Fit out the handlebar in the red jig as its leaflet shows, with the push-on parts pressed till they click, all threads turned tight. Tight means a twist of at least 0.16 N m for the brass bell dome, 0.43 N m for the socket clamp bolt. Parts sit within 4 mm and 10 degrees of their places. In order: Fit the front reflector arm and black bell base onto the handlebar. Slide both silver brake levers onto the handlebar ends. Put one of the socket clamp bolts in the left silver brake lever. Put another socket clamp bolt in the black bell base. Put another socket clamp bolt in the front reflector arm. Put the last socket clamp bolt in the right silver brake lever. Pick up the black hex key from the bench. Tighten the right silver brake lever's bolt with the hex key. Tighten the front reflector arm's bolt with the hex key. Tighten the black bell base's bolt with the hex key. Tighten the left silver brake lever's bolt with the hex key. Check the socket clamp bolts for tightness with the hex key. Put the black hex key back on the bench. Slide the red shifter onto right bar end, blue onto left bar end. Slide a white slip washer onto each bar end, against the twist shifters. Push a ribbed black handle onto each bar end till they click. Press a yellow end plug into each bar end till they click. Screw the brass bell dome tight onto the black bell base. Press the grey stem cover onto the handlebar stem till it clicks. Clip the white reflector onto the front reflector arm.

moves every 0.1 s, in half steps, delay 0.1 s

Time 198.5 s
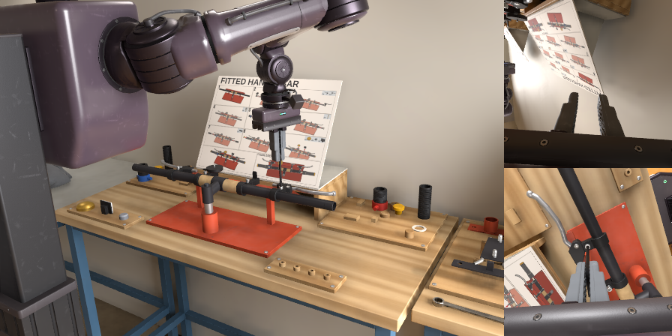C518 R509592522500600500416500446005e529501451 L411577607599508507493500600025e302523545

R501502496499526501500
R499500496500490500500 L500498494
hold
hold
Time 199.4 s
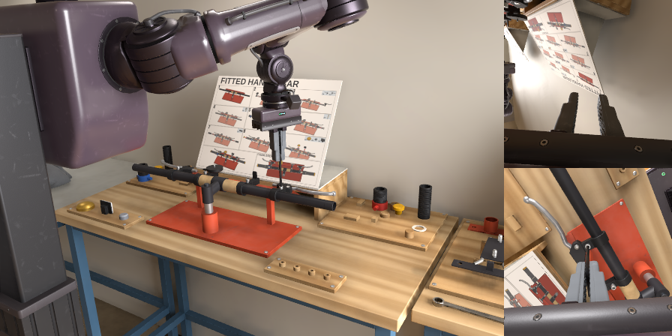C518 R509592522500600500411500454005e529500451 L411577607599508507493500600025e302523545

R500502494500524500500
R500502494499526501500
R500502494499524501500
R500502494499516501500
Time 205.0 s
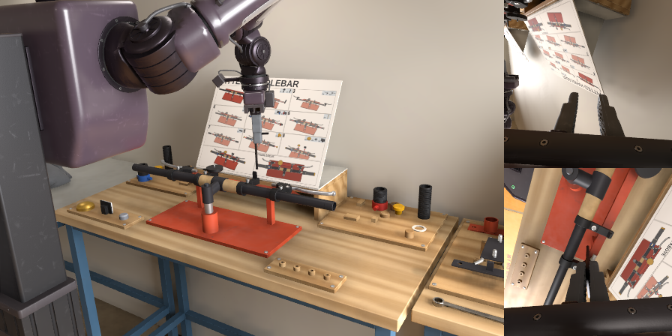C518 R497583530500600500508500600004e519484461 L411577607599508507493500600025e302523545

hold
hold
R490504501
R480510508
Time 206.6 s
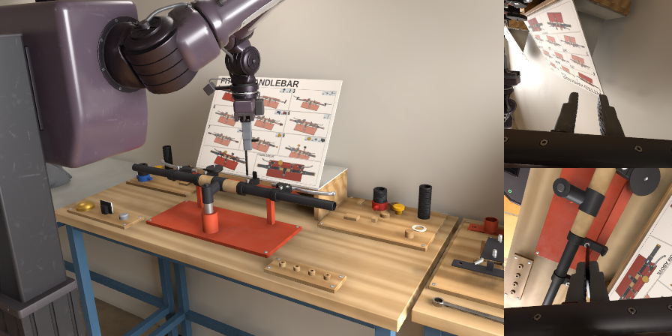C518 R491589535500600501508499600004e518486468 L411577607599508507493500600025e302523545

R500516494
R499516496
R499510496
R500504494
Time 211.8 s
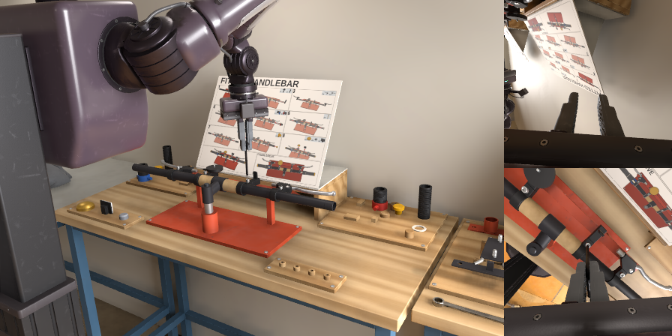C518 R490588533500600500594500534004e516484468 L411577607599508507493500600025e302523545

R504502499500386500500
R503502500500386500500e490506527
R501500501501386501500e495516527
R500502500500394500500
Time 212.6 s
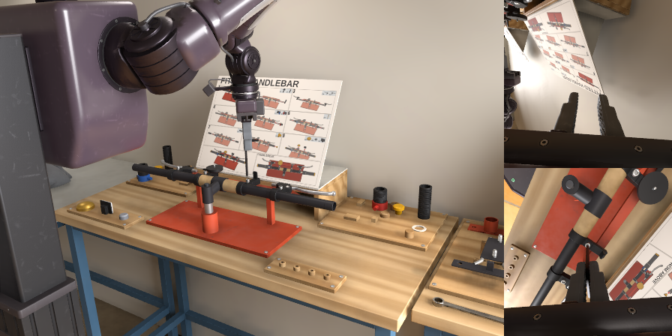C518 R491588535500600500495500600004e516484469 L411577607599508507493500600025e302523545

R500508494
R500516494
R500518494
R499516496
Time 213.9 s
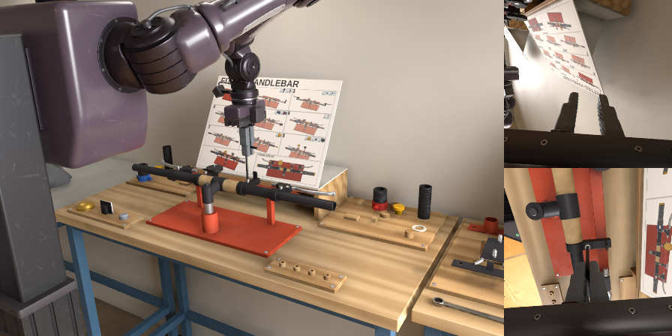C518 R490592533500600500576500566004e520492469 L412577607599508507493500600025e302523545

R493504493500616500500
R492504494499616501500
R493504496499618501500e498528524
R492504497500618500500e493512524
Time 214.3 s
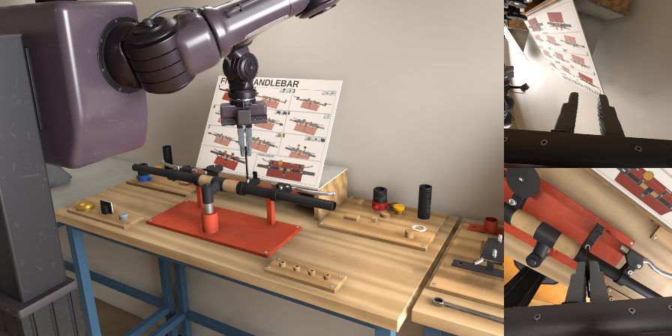C518 R489592533500600500599500483004e522497469 L411577607599508507493500600025e302523545

R493504498500616500500e491502523
R494504500500616500500
R496504501500618500500e490508527
R496504501501618501500e490506524
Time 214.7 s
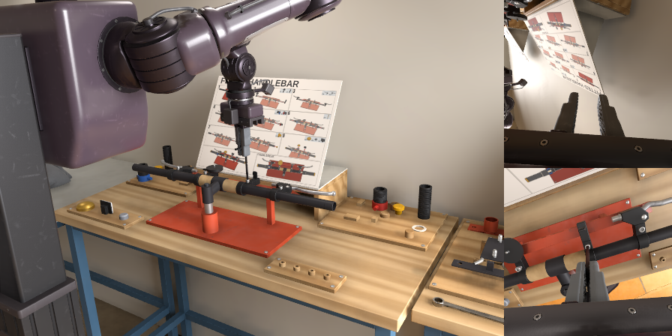C518 R488592534500600500549500413004e521497470 L411577607599508507493500600025e302523545

R499504501501616501500e491508523
R500504503500616500500e488506525
R501504501499616501500
R501504501500618500500e491508523
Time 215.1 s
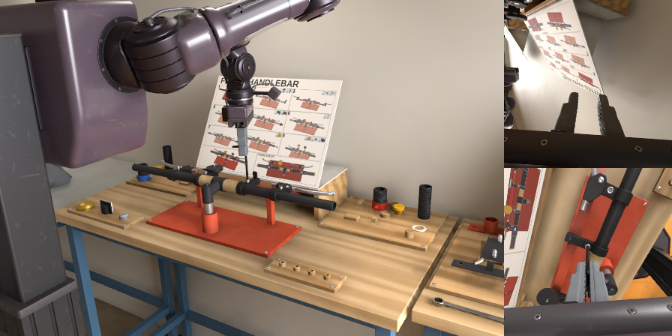C518 R488592535500600500464500407004e521498471 L411577607599508507493500600025e302523545

R503504500500618500500e491506523
R504504499500616500500e491504520
R506504497501616501500e491504517
R504504496500616500500
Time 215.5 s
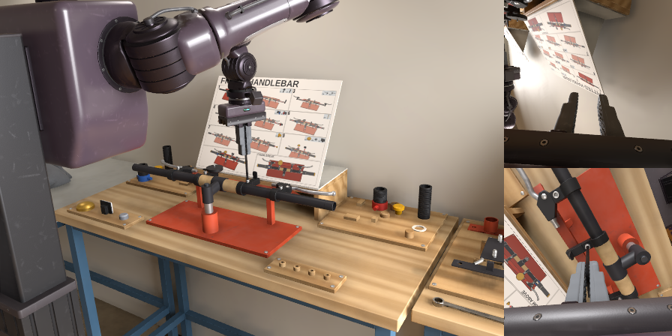C518 R489592536500600500409500459004e521497472 L411577607599508507493500600025e302523545

R506504494500616500500
R506502494500608500500e501524516
R504492496501560501500e493502515
R501482499500502500500e484482518
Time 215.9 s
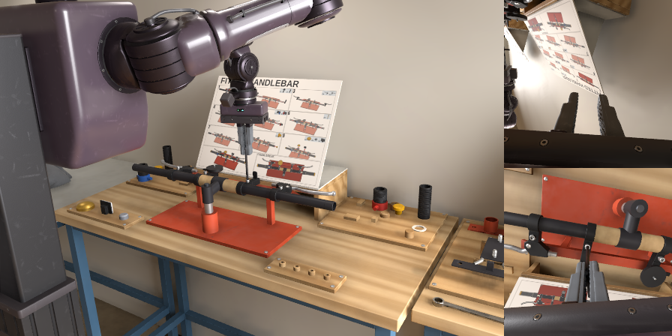C518 R490592536500600500412500547004e522499470 L412577607599508507493500600025e302523545

R497478500500446500500e479468521
R493484498500404500500e477470522
R493492496500388500500e480478522
R493500493500386500500e481488524
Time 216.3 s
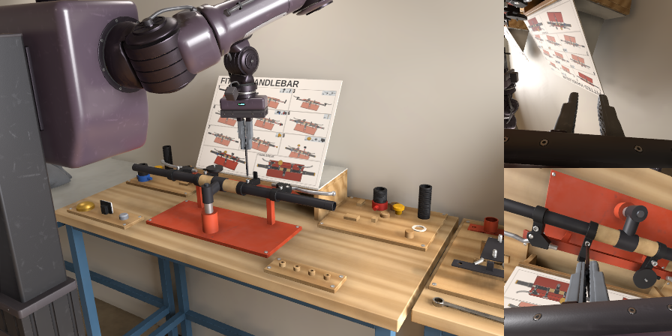C518 R489588537500600500400500500004e519492470 L411577607599508507493500600025e302523545

R493502493500386500500e486494522
R496502490500386500500e484496524
R496500490500386500500e483488520
R496502490500386500500e481486521
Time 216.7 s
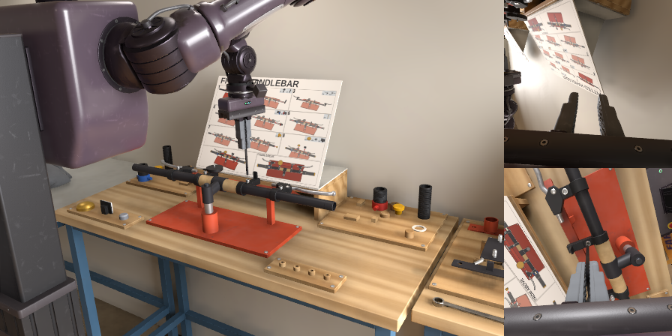C518 R488588536500600500436500423004e517488470 L412577607599508507493500600025e302523545

R496502490501386501500e481486521
R497502489501386501500e480484520
R500502489500386500500e486494520
R502502490500386500500e493506518
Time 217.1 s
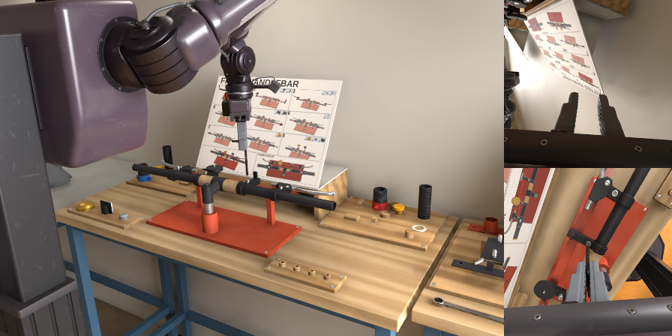C518 R488588535500600500517500402004e515483470 L411577607599508507493500600025e302523545

R503502489500386500500e497512517
R504502490500386500500e498512516
R504502490501386501500e497510517
R504502493501386501500e497510520
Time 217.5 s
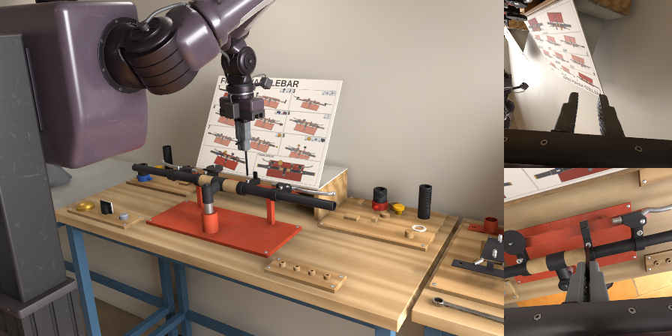C518 R489588534500600500586500450004e516484469 L412577607599508507493500600025e302523545

R506500494500386500500e500516520
R506502494500384500500e497514523
R504504496500386500500e497514523
R504502499500386500500
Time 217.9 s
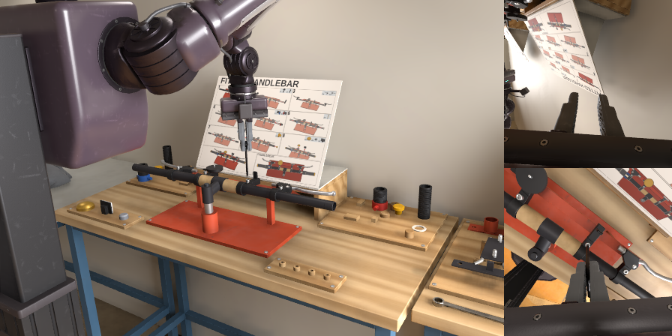C518 R490588533500600500594500534004e517485468 L412577607599508507493500600025e302523545

R503502497500386500500e491508525
R503500500501386501500e495514524
R503502500501386501500e494514525
R500502500500394500500
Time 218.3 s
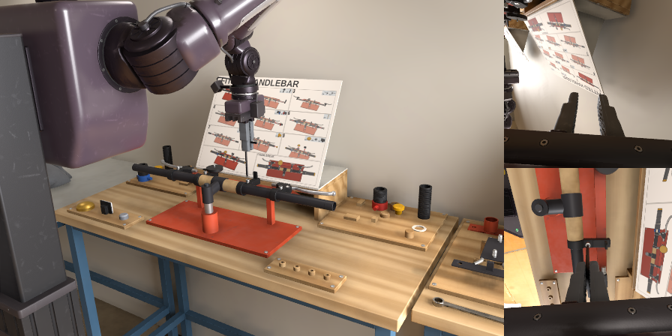C518 R491588534500600500545500590004e516485468 L411577607599508507493500600025e302523545

R499502499500434500500
R500500497500476500500
hold
hold
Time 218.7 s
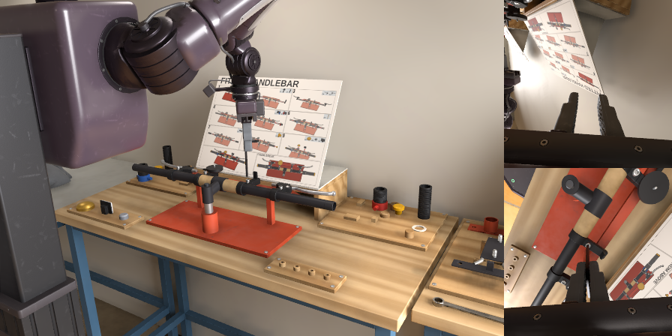C518 R491589535500600500494500600004e515483469 L411577607599508507493500600025e302523545

R500508494
R500514494
R499518496
R499516496
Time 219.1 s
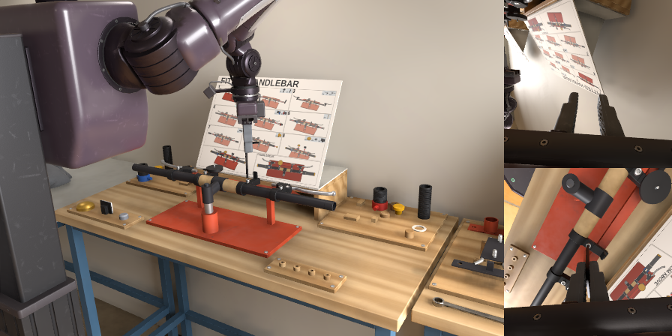C518 R491590535499600500494500600004e516484470 L411577607599508507493500600025e302523545

R499510496
R500504494
hold
hold
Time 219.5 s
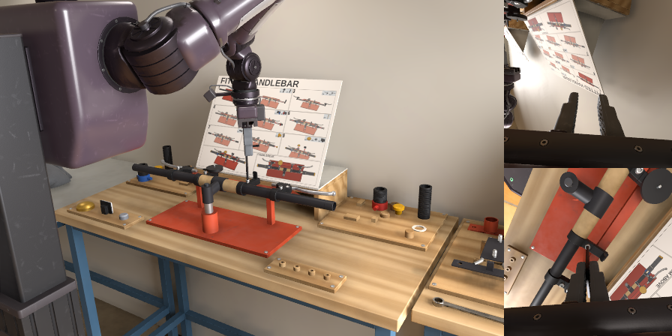C518 R491592535500600500495500600004e516485470 L411577607599508507493500600025e302523545

R499504493500548500500
R497504489500598500500
R497504489500616500500
R496504490500618500500
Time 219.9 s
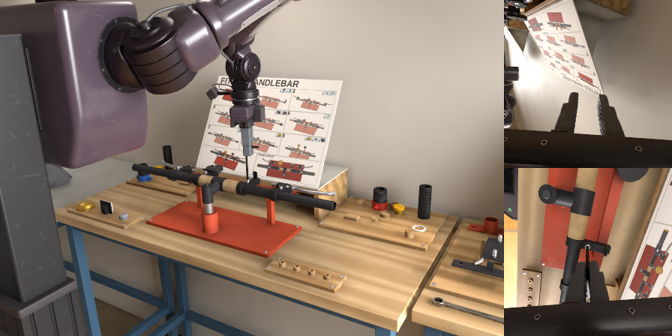C518 R491592534500600500550500587004e519489469 L411577607599508507493500600025e302523545

R494504491499618501500e505530520
R492504491500618500500e503528520
R493504493500618500500e503530520
R492504494501618501500e503532520
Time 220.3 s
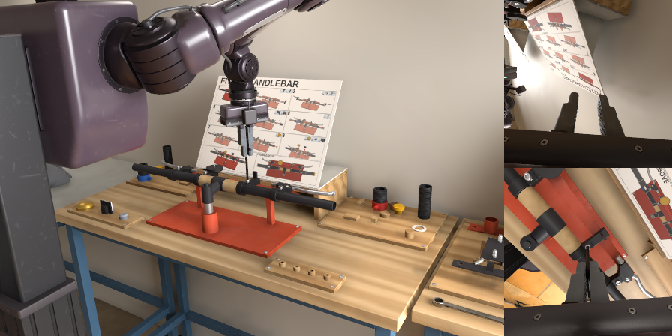C518 R490592533500600500599500516004e521494469 L411577607599508507493500600025e302523545

R493504496500618503500e501528521
R493504498499616501500
R493504498500616500500e491512528
R494504500500618500500
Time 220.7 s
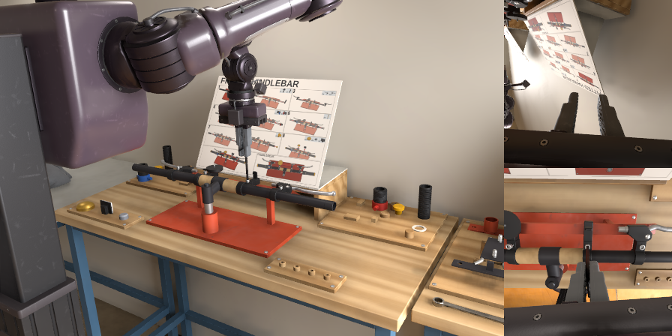C518 R488592533500600500575500434004e522497470 L411577607599508507493500600025e302523545

R496504501500618500500e491510525
R497504503500618500500e487502527
R499504501500616500500
R499504501500616500500e490506524
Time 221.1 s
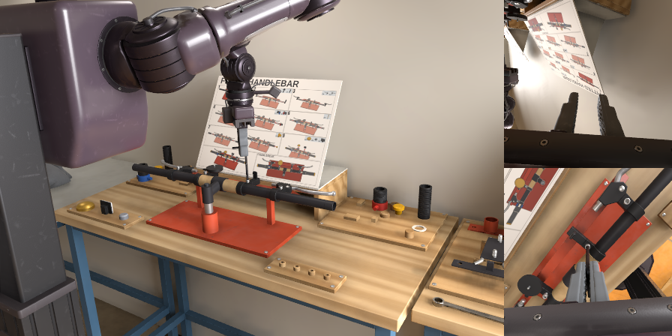C518 R488592535500600500507500400004e521497471 L411577607599508507493500600025e302523545

R501504501500618500500e490502521
R501504501500616500500e493510521
R503504500500616500500e491508523
R504504499500616500500
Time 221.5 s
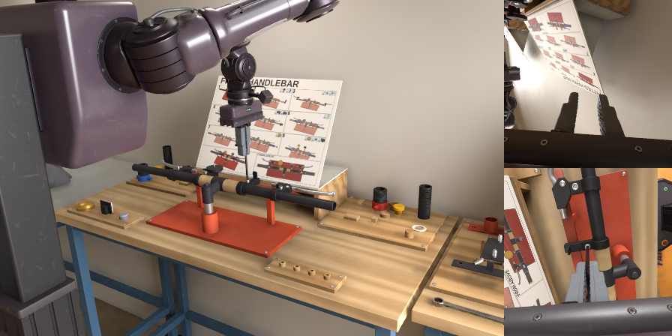C518 R488592536500600500420500440004e521497471 L411577607599508507493500600025e302523545

R506504497500616500500e493508518
R506504497501618501500e491504517
R506504494500618500500
R506502494500608500500
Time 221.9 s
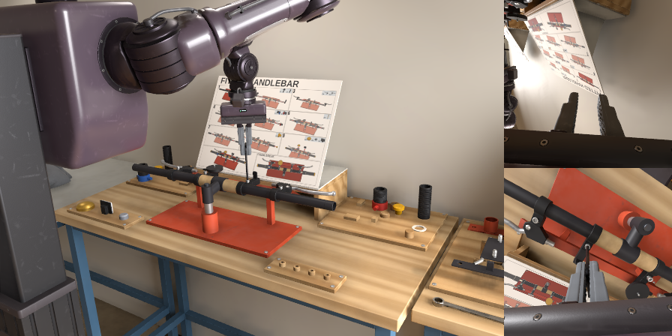C518 R490592536500600500403500523004e522498471 L411577607599508507493500600025e302523545

R504492496500560500500e494506517
R501482499500502500500e483478520
R497478500500444500500e477468522
R492484497500404500500e477470522
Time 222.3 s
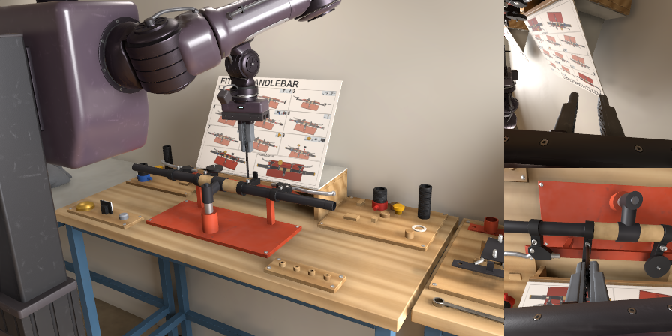C518 R490589537500600500405500531004e520495470 L412577607599508507493500600025e302523545

R493492496501390501500e477478522
R494500494500386500500e484494524
R494502491500386500500e484498527
R494502491500386500500e483490522
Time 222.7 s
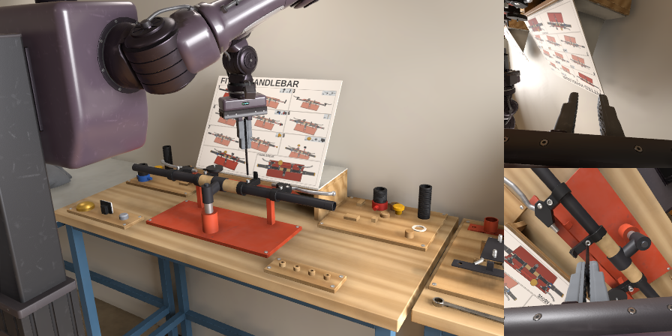C518 R489588536500600500414500448004e518490471 L411577607599508507493500600025e302523545

R496502490500386500500e481486521
R494502489500386500500e481484521
R496502490500386500500e480486522
R499502490500386500500e480486520
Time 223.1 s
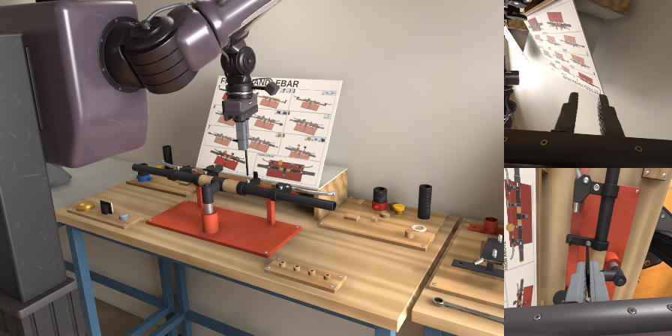C518 R488588535500600500474500403004e516486471 L411577607599508507493500600025e302523545

R500502489501386501500e491502517
R500502489501386501500e496506516
R503502489500386500500e498514518
R504500490501386499500e496510518
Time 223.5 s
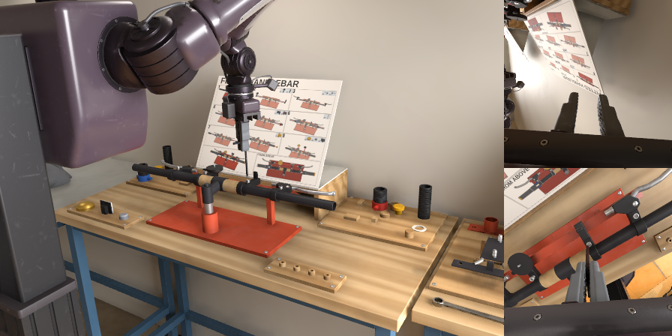C518 R488588534500600500557500418004e515483470 L411577607599508507493500600025e302523545

R504502490500386500500e498512518
R506502492500386500500e498514518
R506502494500386500500e500516520
R504502496500386500500e495512521
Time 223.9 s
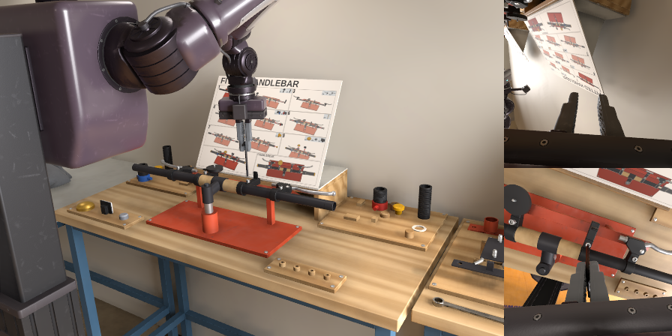C518 R489589533500600500600500491004e516484468 L411577607599508507493500600025e302523545

R504502496500386500500e494512523
R506502497500386500500
R504502499500386500500e495512524
R503502500500386500500e498518527
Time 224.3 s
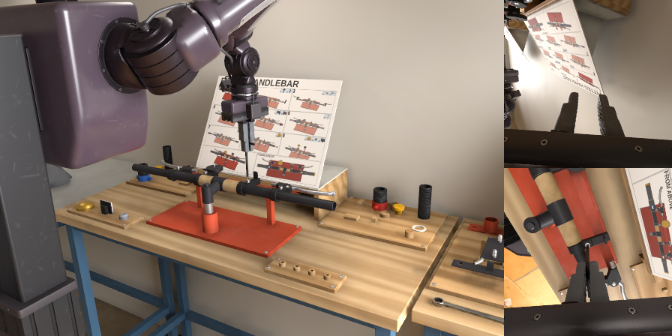C518 R491589534500600500571500570004e516484468 L411577607599508507493500600025e302523545

R500502500500386500500
R501502501500394500500e493512527
R500502500500434500500
R499502496499476501500
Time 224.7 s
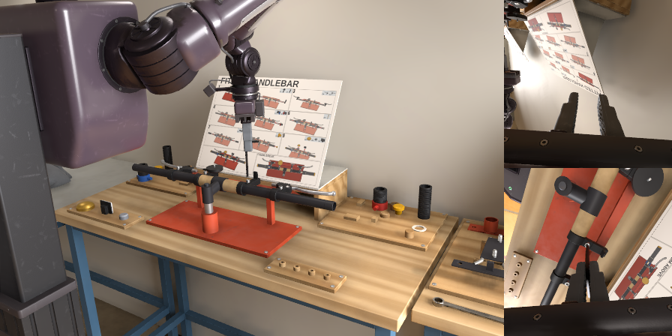C518 R491589535500600500499500600004e516485469 L411577607599508507493500600025e302523545

R500500494
hold
R500502494
R500508494
R500514494
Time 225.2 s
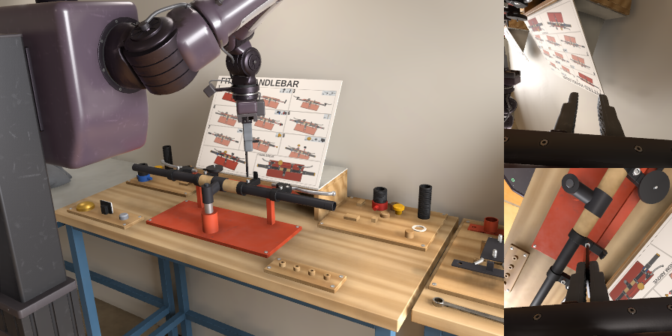C518 R491589535500600500495500600004e516485469 L411577607599508507493500600025e302523545

R500516494
R500514494
R499510496
hold
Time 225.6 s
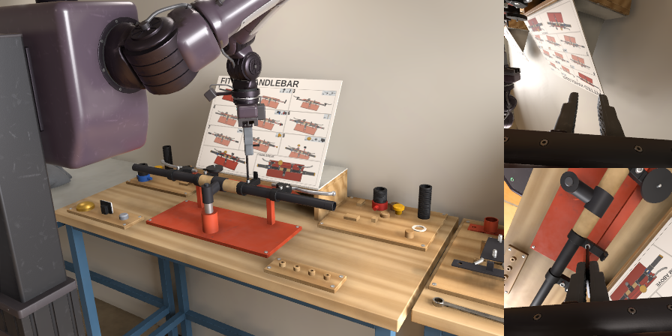C518 R491592535500600500495500600004e517487470 L411577607599508507493500600025e302523545

hold
R497504491500548500500
R497504489500598500500
R497504489501616501500
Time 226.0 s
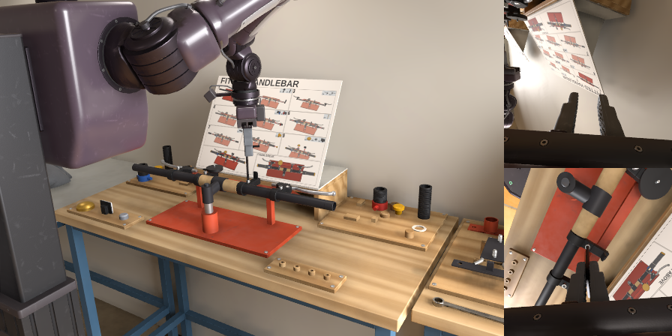C518 R491592534500600500519500598004e518489469 L411577607599508507493500600025e302523545

R496504490501618501500
R494504491499618501500
R493504493499616501500e503526520
R492504494500616500500e501522518
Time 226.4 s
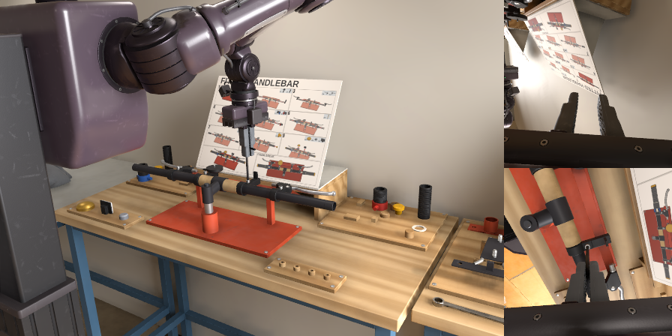C518 R490592533500600500588500547004e521495469 L411577607599508507493500600025e302523545

R492504494501618501500e500526520
R492504497501618501500e501526518
R493502498500616500500e494510523
R494502500499618501500
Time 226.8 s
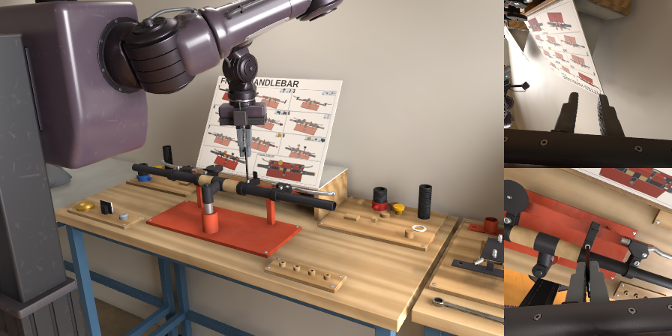C518 R489592533500600500592500462004e522497469 L411577607599508507493500600025e302523545

R494502500499618501500e491508525
R496504501500616500500e488502525
R496504501501616499500
R499504501500616500500e488506525
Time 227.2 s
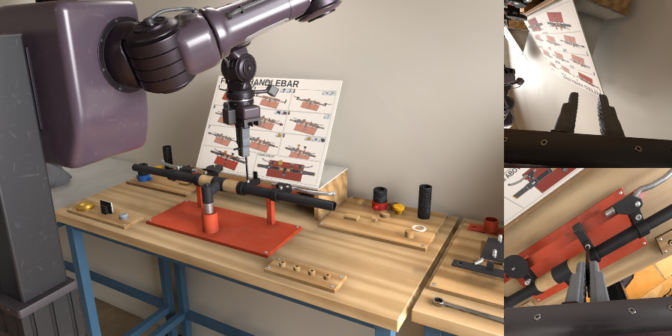C518 R488592534500600500539500408004e522497470 L411577607599508507493500600025e302523545

R500502503501616501500
R501502501500616500500e491508523
R501504501500616500500e488502525
R503504500500618500500
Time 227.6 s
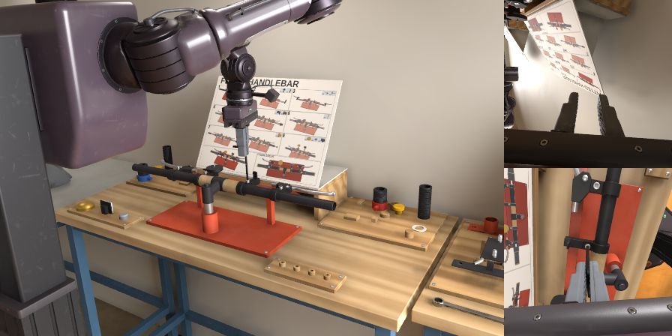C518 R488592536500600500444500417004e521497471 L412577607599508507493500600025e302523545

R504504499500616500500e491506520
R506502497501616501500e490504518
R506502497500616500500e496514518
R506502494500616500500e494506517
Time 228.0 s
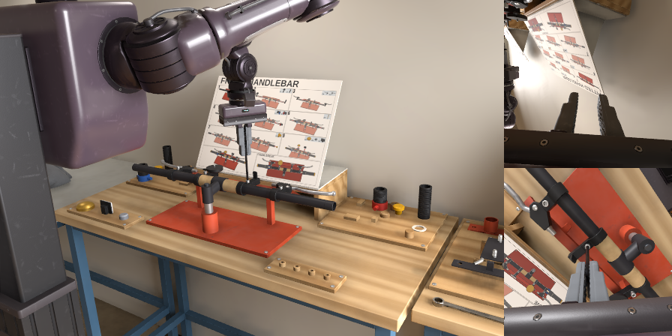C518 R489592536500600500400500491004e521498471 L411577607599508507493500600025e302523545

R506502494500606500500e494506517
R504492496500560500500e494506517
R501482499500504500500e490498518
R497478500500448500500e486484517
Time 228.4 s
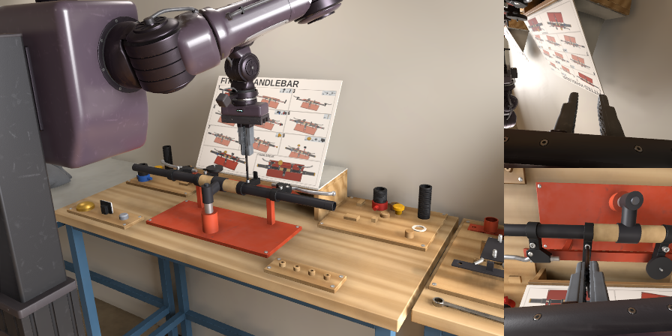C518 R490591536500600500412500547004e522497470 L412577607599508507493500600025e302523545

R493484496500408500500e481482521
R493492496500392500500e481484524
R493500496500390500500e481486524
R494502491500392500500
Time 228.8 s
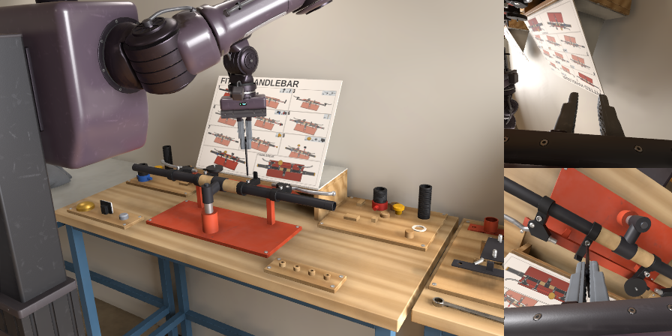C518 R489588537500600500402500481004e519492471 L411577607599508507493500600025e302523545

R494502491500390500500
R494502491500390500500
R496502490500392500500
R497502489501392501500
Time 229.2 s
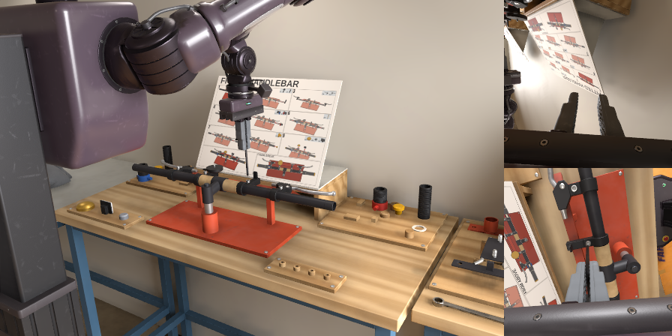C518 R488588536500600500448500414004e517489470 L412577607599508507493500600025e302523545

R497502489500390500500e484486518
R500502489501390499500e479482521
R502502490500390500500e483488520
R503502489500390500500e494506517
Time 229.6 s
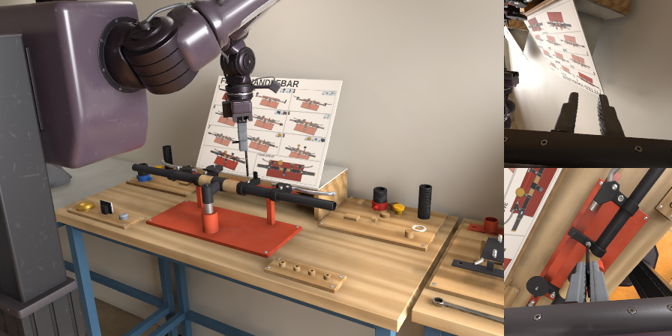C518 R488589534500600500529500404004e515484470 L411577607599508507493500600025e302523545

R503502489500390500500e497510517
R504502490500392500500e500514517
R506502492500390500500e498512518
R504502493500390500500e498514518
